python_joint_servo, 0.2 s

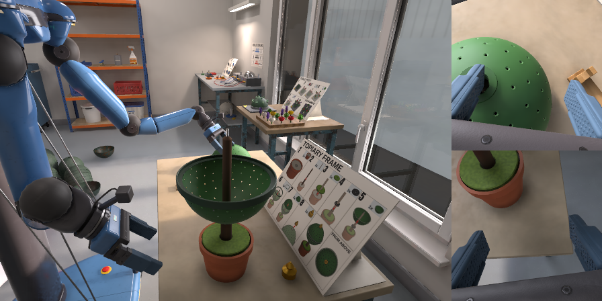R joints 61 -7 132 41 -100 130, 372 -438 185, 70 8 -71, 11 -99 0, 94. L joints 16 27 73 39 -73 122, 702 252 118, 56 -46 -68, -64 -77 -1, 94. Torso joints 593. Base. Camera 426 -894 595, 21 90 -39, 97 -23 1
right.servo_j([1.057, -0.123, 2.296, 0.723, -1.742, 2.266])
right.gripper.move(0.094)
left.servo_j([0.276, 0.467, 1.282, 0.678, -1.277, 2.125])
left.gripper.move(0.094)
torso.move(0.593)
base.move(0.000, 0.000, 0.000)

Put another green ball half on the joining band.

left.servo_j([0.292, 0.376, 1.423, 0.678, -1.330, 2.147])
